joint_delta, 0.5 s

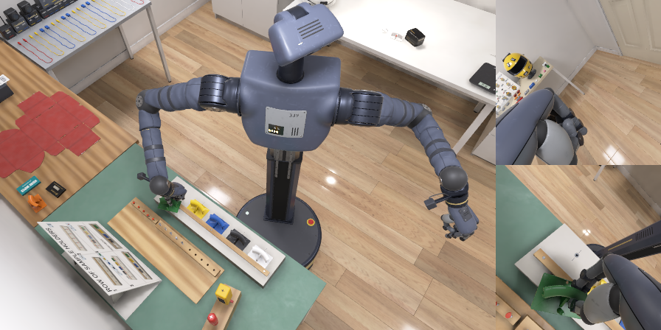R joints -30 61 -9 106 -121 78 37, 217 -443 115, 29 -15 -95, -90 29 -32, 1, tips 14 36 124, 23 51 126, 6 52 125, -10 43 56, -22 41 51. L joints -44 42 53 125 40 -75 36, 302 565 343, 0 0 -100, -75 -67 0, 0, tips 21 -44 80, 18 -47 124, 6 -44 74, -10 -40 66, -22 -38 60. Torso joints 940. Base. Camera 836 36 1444, -53 -12 -84, -17 98 -3

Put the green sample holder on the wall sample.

R332436609499525367627499t503514495i498491496m500497499r500499500l500500500 L501502498499499500502500t501500500i499498501m500500500r500501500l500500500 B500500500
